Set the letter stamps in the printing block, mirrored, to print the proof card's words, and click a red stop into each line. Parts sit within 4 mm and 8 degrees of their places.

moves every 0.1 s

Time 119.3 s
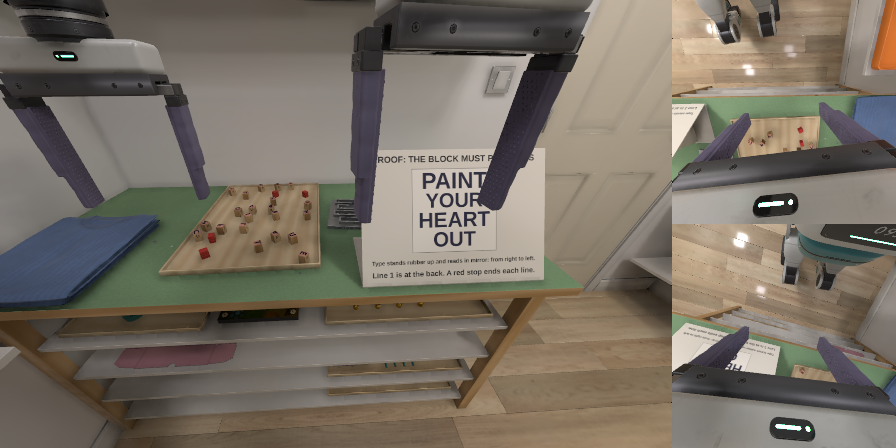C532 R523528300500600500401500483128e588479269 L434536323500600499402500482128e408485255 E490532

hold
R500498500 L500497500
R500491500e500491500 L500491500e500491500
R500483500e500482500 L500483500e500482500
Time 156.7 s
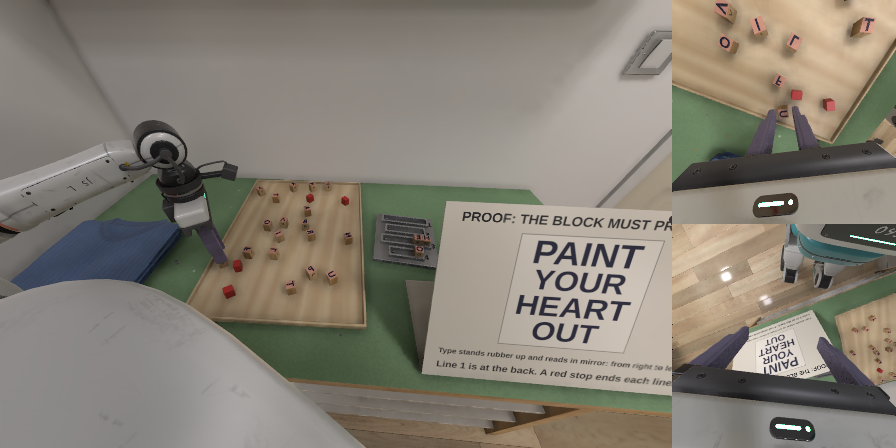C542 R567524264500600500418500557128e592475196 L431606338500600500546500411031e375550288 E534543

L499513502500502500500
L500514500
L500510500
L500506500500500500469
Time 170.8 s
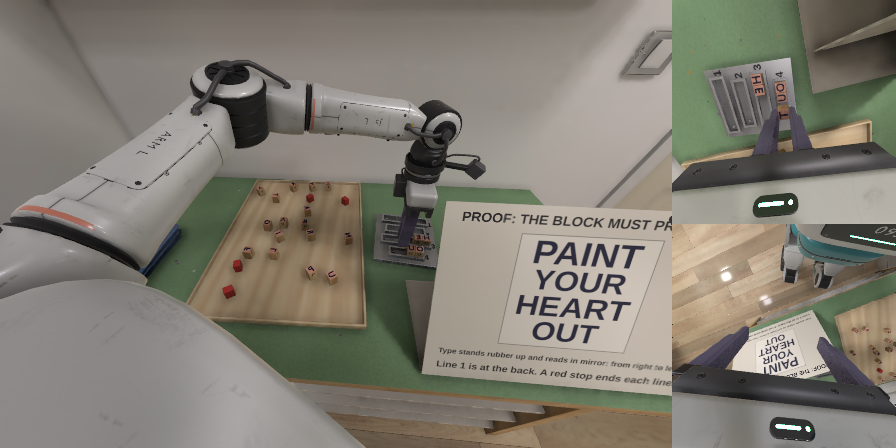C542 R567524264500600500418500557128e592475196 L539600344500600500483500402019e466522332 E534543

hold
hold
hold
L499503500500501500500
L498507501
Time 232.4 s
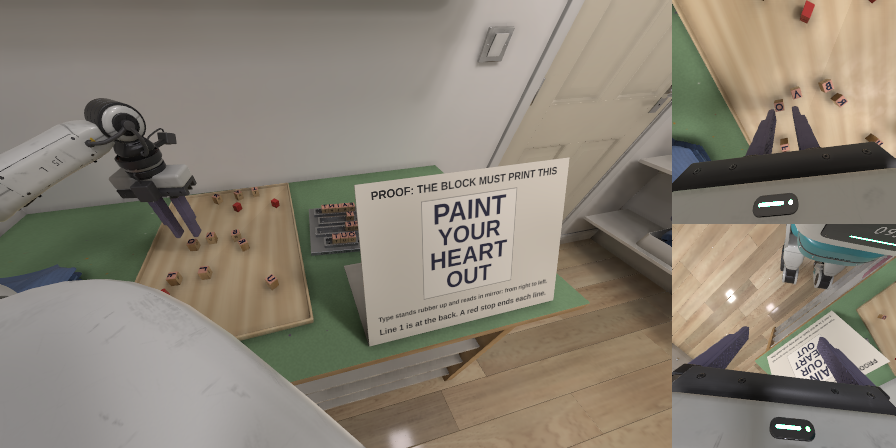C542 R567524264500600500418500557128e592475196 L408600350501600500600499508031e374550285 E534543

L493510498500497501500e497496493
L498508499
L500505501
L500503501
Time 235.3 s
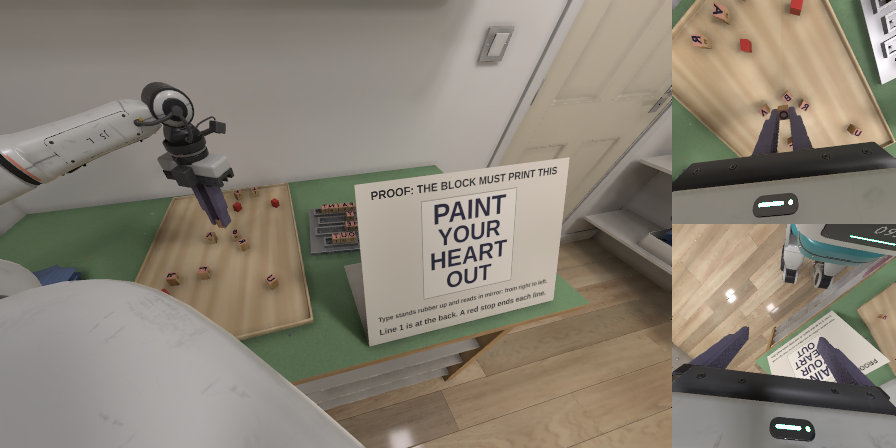C542 R567524264500600500418500557128e592475196 L432596357499600500596501471019e380540300 E534543

L559500516500527499500
L559500516500528499500
L560500515501528499500e537480536
L560499516501527499500
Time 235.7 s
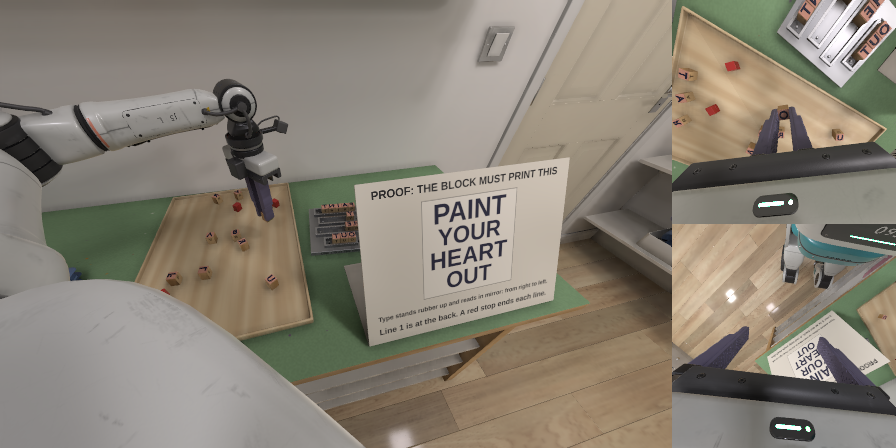C542 R567524264500600500418500557128e592475196 L458596363499600500575500434019e395531317 E534543

L559499516501527499500
L559500516500527499500
L558500516501527499500
L557500515501526500500
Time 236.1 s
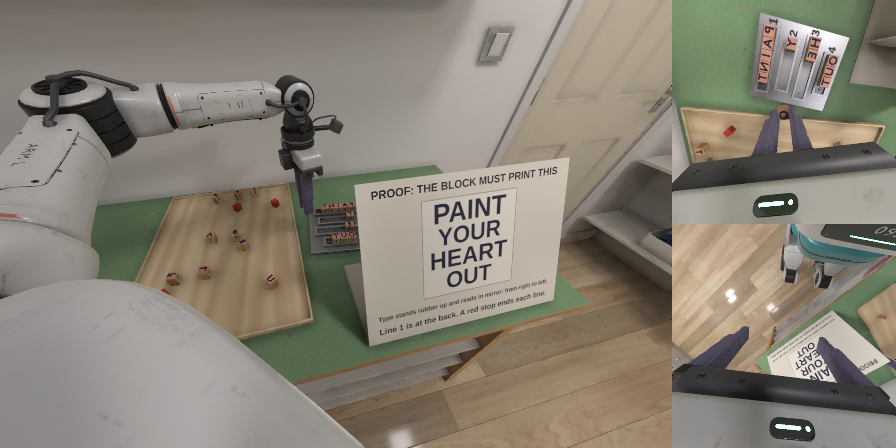C542 R567524264500600500418500557128e592475196 L483596369500600499543500410019e416526330 E534543

L552500514501524500500
L545500513501521499500
L533502510501515499500
L523504507501510499500
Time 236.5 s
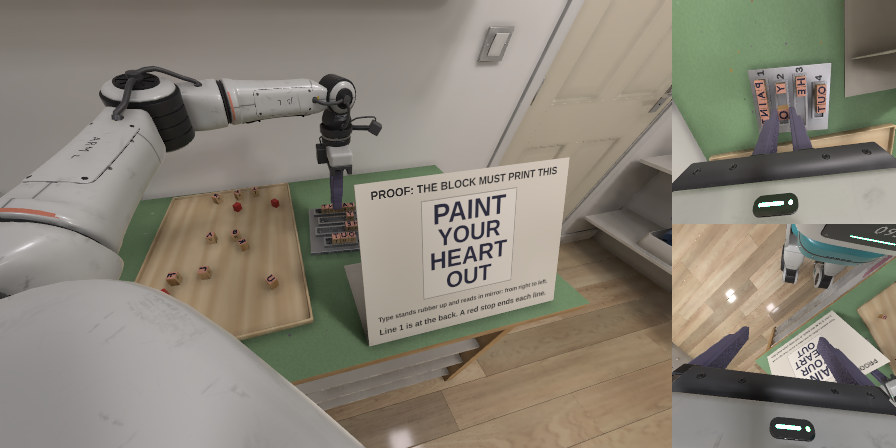C542 R567524264500600500418500557128e592475196 L500596374500600499518500402019e436525335 E534543

L512507504501506500500
L505509502501503500500
L501508501
L500506500
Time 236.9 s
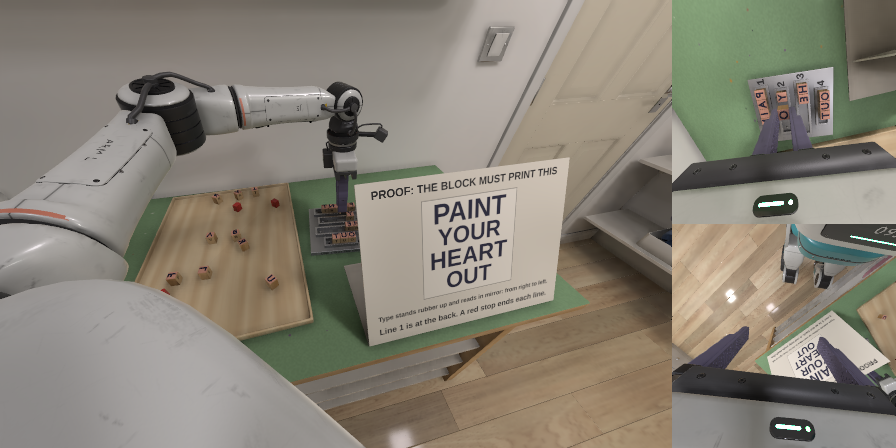C542 R567524264500600500418500557128e592475196 L504600375500600501512501401019e439527335 E534543

hold
hold
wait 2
L499504501
L499508501e500501500
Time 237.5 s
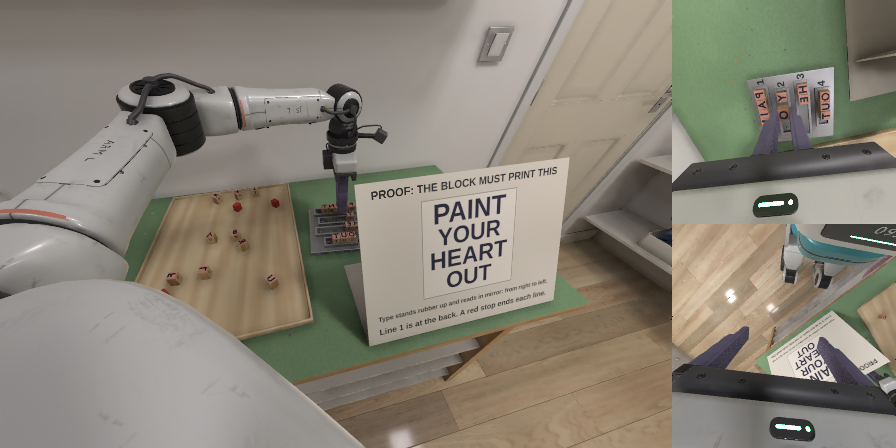C542 R567524264500600500418500557128e592475196 L503601375500600501512501401019e439528335 E534543

L500511500e501500500
L501511500
L500511500
L500510500
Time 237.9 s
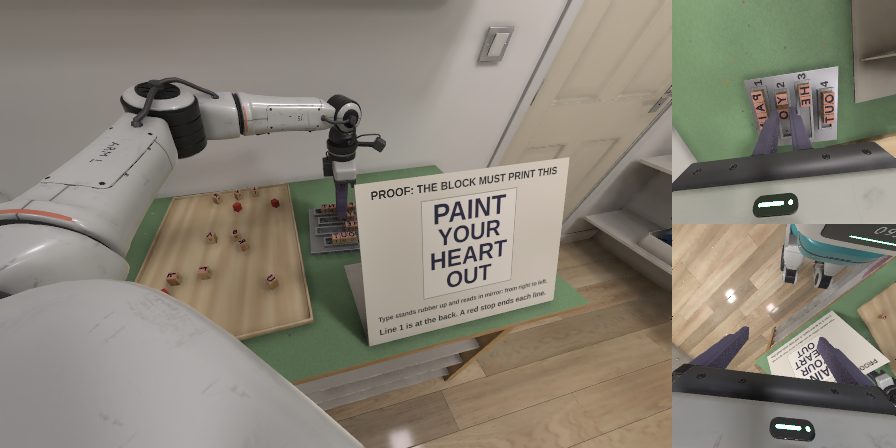C542 R567524264500600500418500557128e592475196 L503606375500600500512500401019e440528336 E534543

L501509500
L502507500
L502505501
L501503501
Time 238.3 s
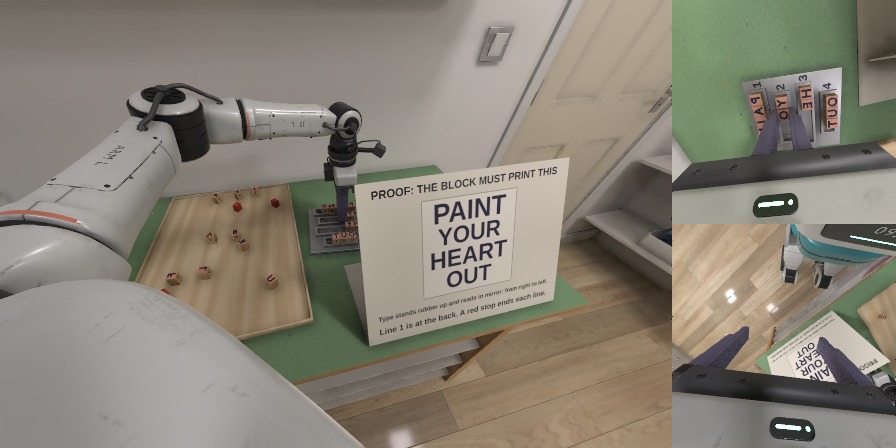C542 R567524264500600500418500557128e592475196 L504609375500600500512500401019e440530336 E534543

hold
hold
L500500500500500500512
hold
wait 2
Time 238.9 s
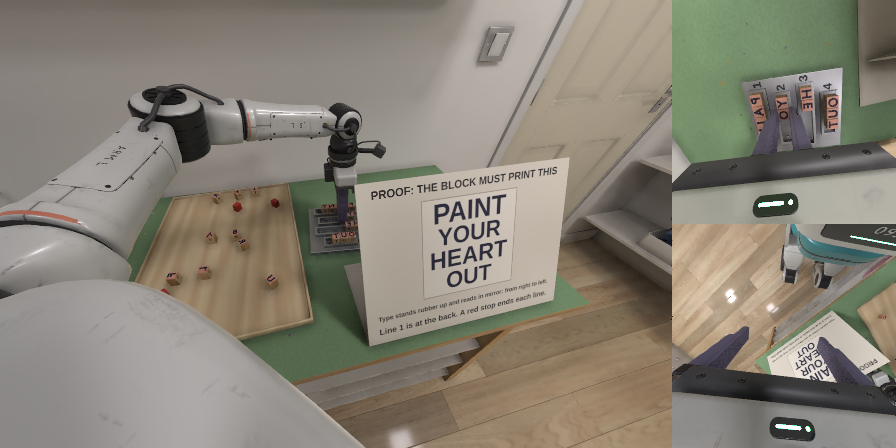C542 R567524264500600500418500557128e592475196 L504609375500600500512500401022e441530336 E534543

hold
hold
L500497500
L500492500
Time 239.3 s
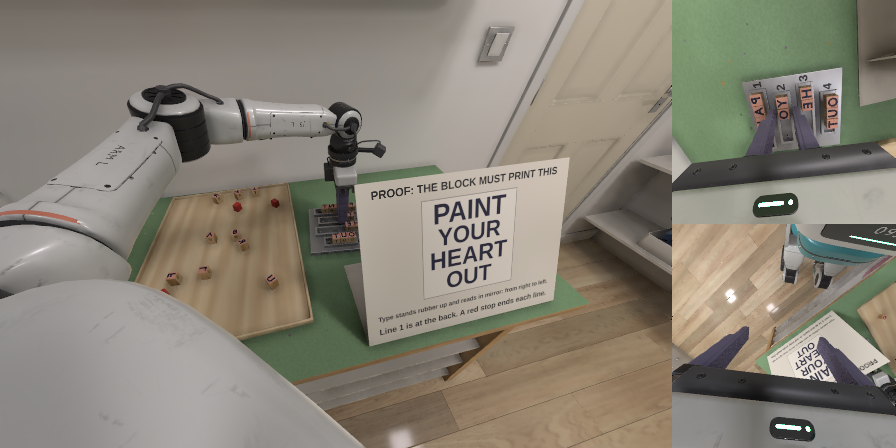C542 R567524264500600500418500557128e592475196 L504608375500600500512500401031e441530336 E534543

L500488500
L500485500
L497485496500501500500
L492486490500504500500
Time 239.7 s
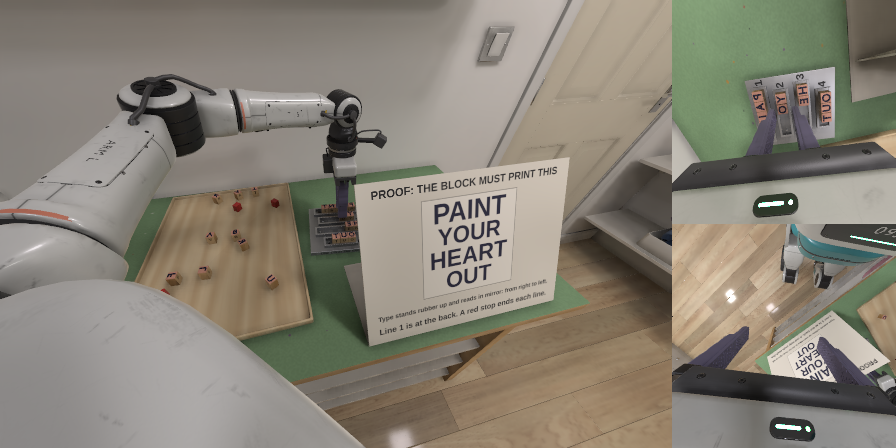C542 R567524264500600500418500557128e592475196 L503602374500600501511501401031e439527335 E534543

L482489481500510500500
L470493470499516500500
L461496463499519500500
L458499461500520501500
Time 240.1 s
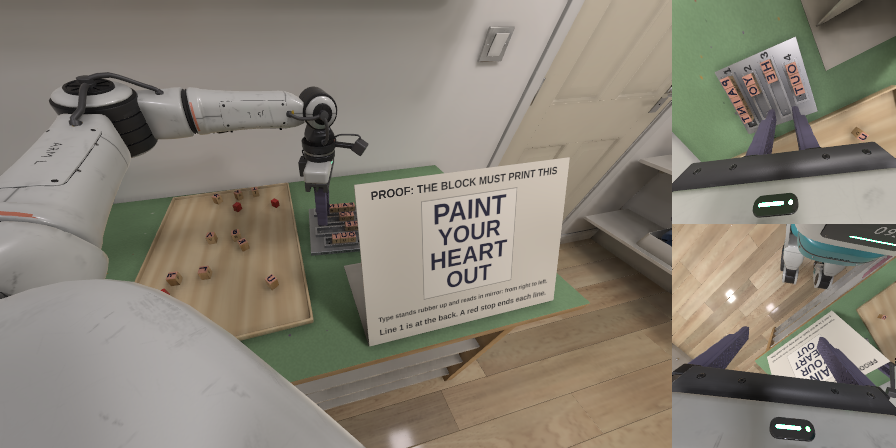C542 R567524264500600500418500557128e592475196 L489599361501600501487501401031e423526332 E534543

L459500461500521501500
L460500460499521501500
L462500459498521501500e459507476
L465501457499521501500e462508474
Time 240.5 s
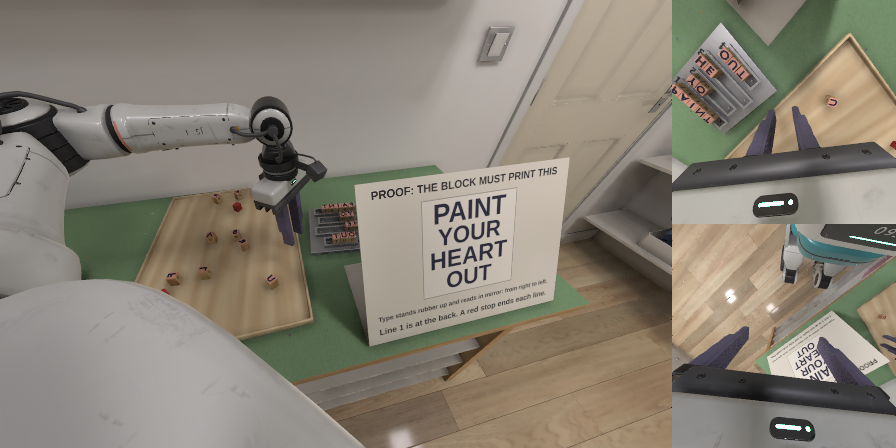C542 R567524264500600500418500557128e592475196 L473599344500600501456501410031e402530322 E534543

L471501456499519501500e467511475
L478501458499517501500e474510478
L485502465499514501500
L491504474499510501500
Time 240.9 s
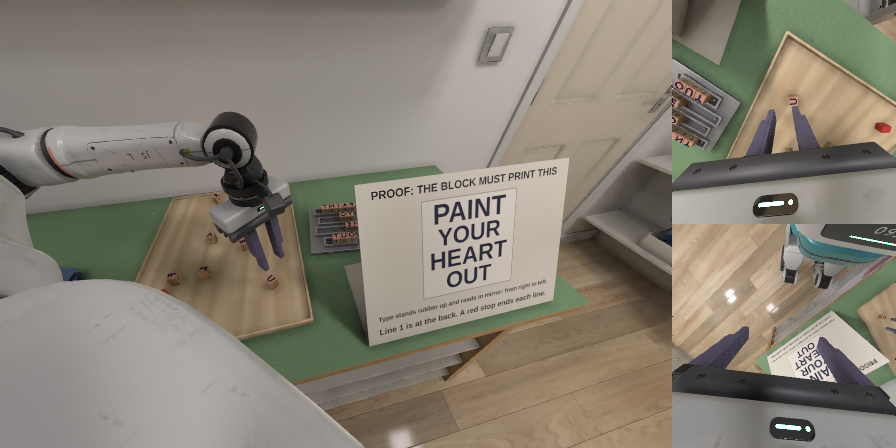C542 R567524264500600500418500557128e592475196 L464599329500600502438501422031e390534313 E534543

L495507483498506500500
L498510492498503500500
L500510497
L500507499
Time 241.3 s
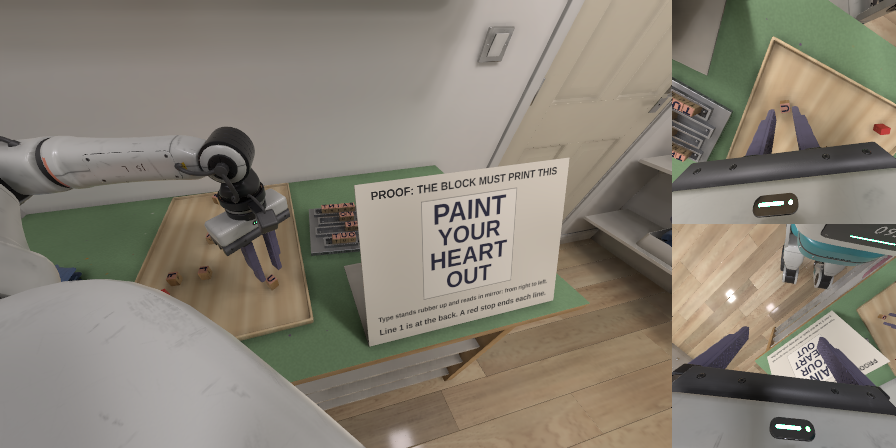C542 R567524264500600500418500557128e592475196 L463603324500600500433500425031e389535311 E534543

L500504500
L500502500
L500501500
hold
hold
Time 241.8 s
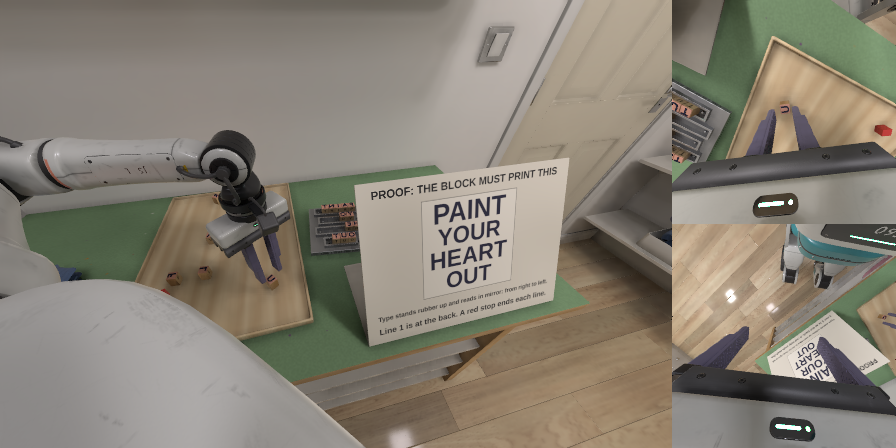C542 R567524264500600500418500557128e592475196 L463604324500600500433500425031e389535311 E534543

L499505499500501500500
L499509498
L499513498500501500500
L500514499
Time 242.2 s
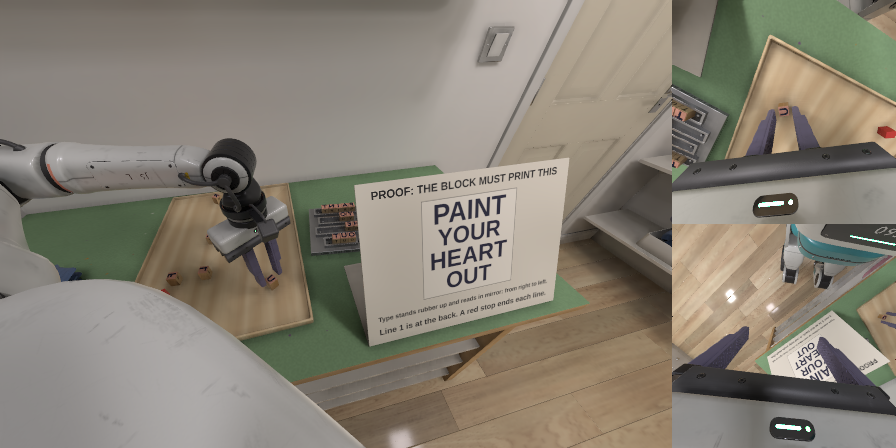C542 R567524264500600500418500557128e592475196 L463608323500600500433500426031e388536311 E534543

L500511499
L500506500501500500469
hold
L500500500500500500500
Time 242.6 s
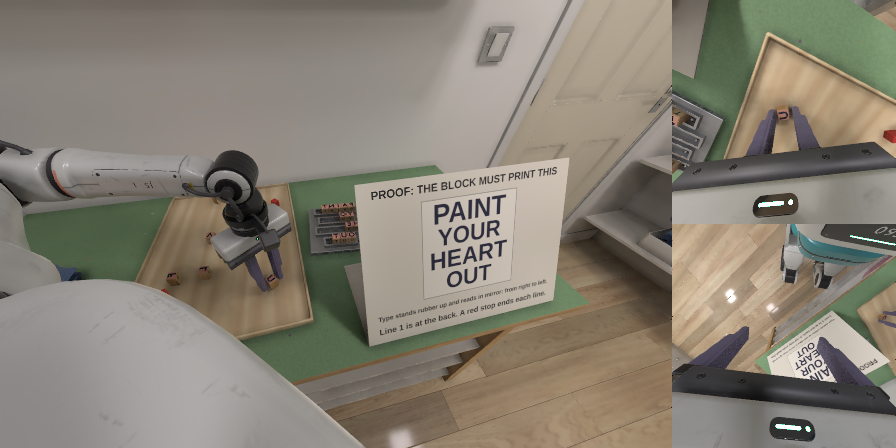C542 R567524264500600500418500557128e592475196 L463611323500600500432500426031e389536311 E534543

hold
hold
hold
L500499500
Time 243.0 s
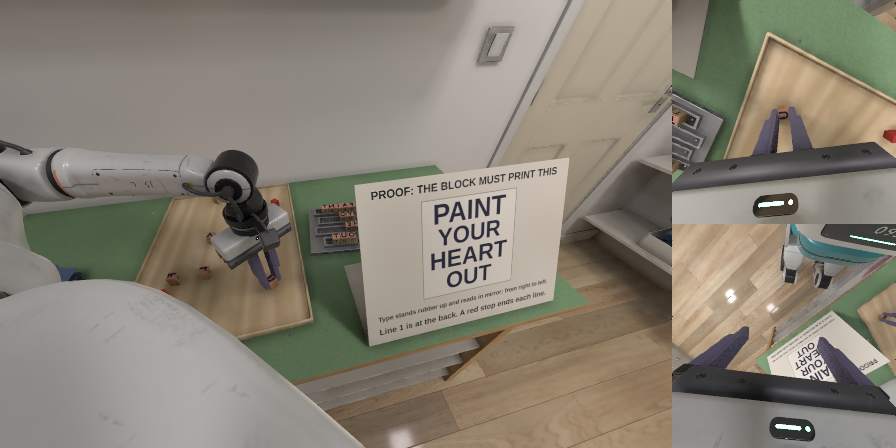C542 R567524264500600500418500557128e592475196 L463611323500600500432500426019e389536311 E534543

L500492500
L500483500
L500476500
L500474501500499500500
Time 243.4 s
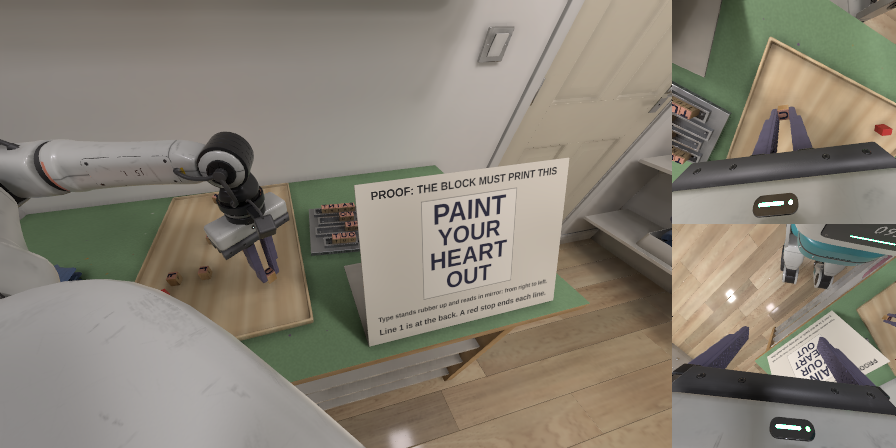C542 R567524264500600500418500557128e592475196 L463603323500600500432500426019e388536310 E534543

L501478507500495500500
L502484517499490501500
L504490533499481500500
L505494546500473500500
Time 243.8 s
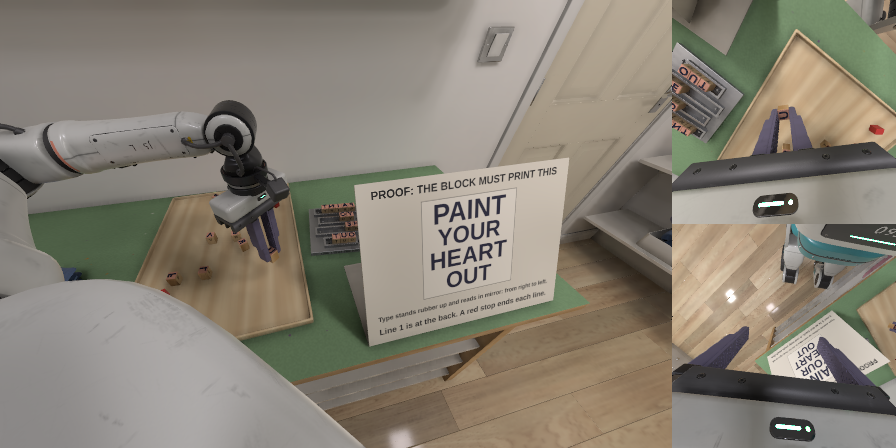C542 R567524264500600500418500557128e592475196 L464597334500600499450499413019e391534313 E534543

L506497551501470500500e517490515
L506498552501469500500e519490516
L506499552501469500500e520492516
L506501550501470500500e522493516
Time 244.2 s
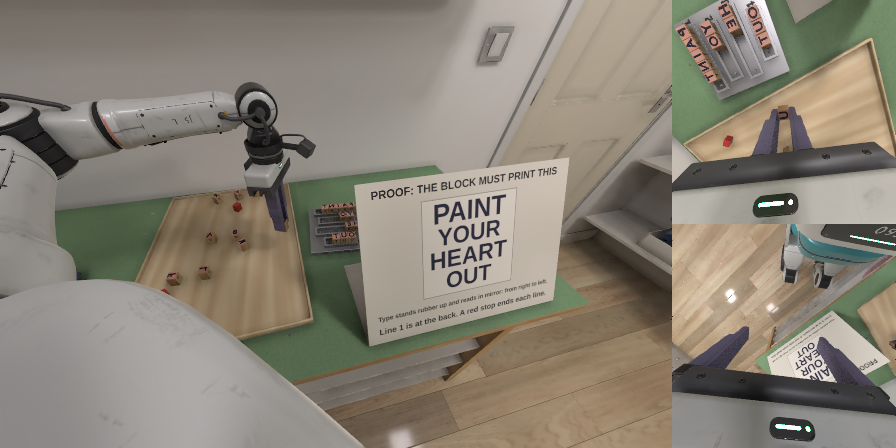C542 R567524264500600500417500557128e592476196 L467596356500600499494499400019e399530320 E534543

L505501546502473500500e521493514
L504500540502477500500
L503500530501482500500
L503500521501487500500
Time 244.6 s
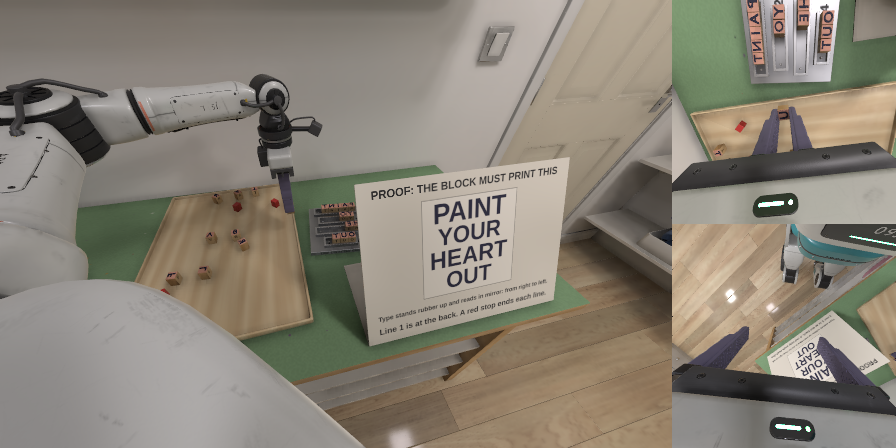C542 R567524264500600500418500557128e592475196 L469596371500600499526499403019e408528326 E534543

L502500512501493500500
L500500505
hold
hold
hold
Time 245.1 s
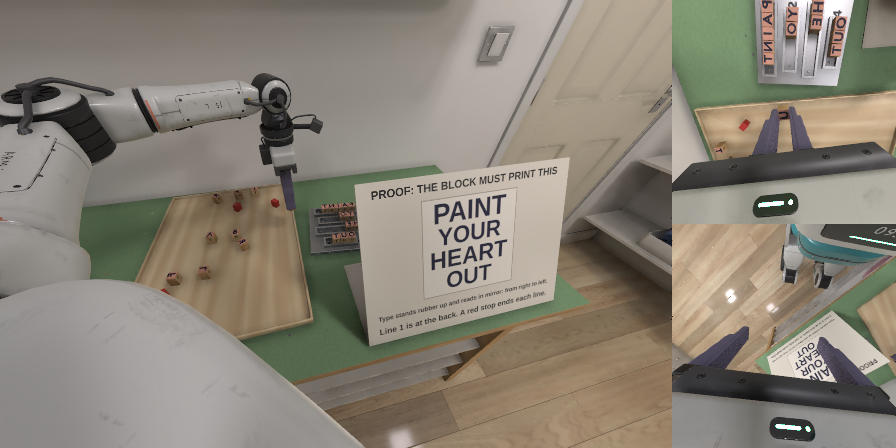C542 R567524264500600500418500557128e592475196 L469596373500600500530500404019e410527327 E534543

B500500495
L500500500500499500500 B500500481
L501500500 B500500463
R501500499 L502500500 B500500450
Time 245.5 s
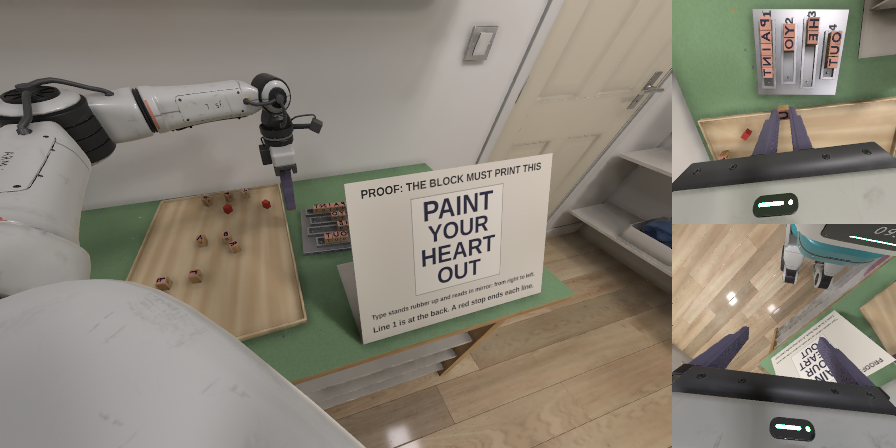C542 R567524264500600500418500557128e592475196 L469596373500600500530500405019e410527326 E534543

L502500500 B500500448
B500500457
B500500474
hold
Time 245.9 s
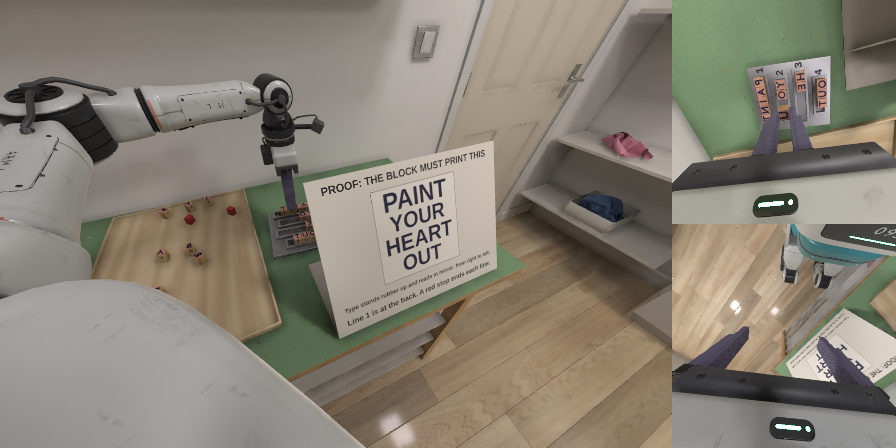C542 R567524264500600500418500557128e592475195 L469596373499600500530500405019e411527327 E534543

R499500501 L498500500
hold
hold
hold
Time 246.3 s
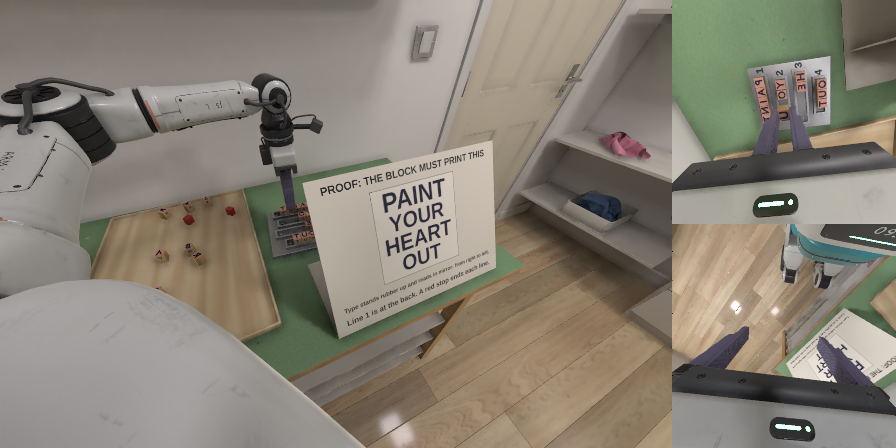C542 R567524264500600500418500557128e592475196 L469596373500600500530500405019e410527327 E534543

L500505500
L499510500
L499511500
L499508500
